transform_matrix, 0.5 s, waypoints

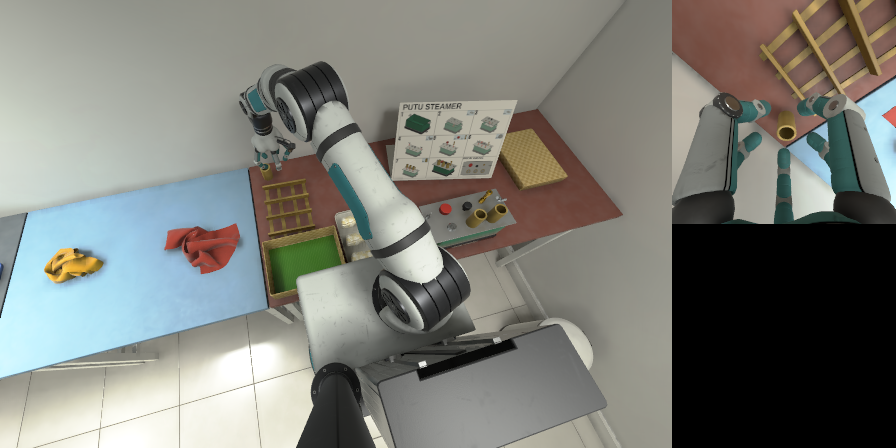R 684 220 140, 0 -1 -100, 11 99 -1, 61, tips 0 -38 146, 37 -12 146, 23 31 147, -23 31 147, -36 -12 147. Base. Camera 3 172 936, 41 -12 -90, -27 -96 0
matrix: -0.994 0.107 0.001 0.684 0.107 0.994 -0.009 0.220 -0.001 -0.008 -1.000 0.140; gripper: 0.061; thumb: 0.000 -0.038 0.146; index: 0.037 -0.012 0.146; middle: 0.023 0.031 0.147; ring: -0.023 0.031 0.147; little: -0.036 -0.012 0.147
base: 0.000 0.000 0.000

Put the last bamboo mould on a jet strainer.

matrix: -0.994 0.106 0.007 0.717 0.106 0.994 -0.003 0.272 -0.007 -0.002 -1.000 0.103; index: 0.036 -0.012 0.147; ring: -0.023 0.031 0.146
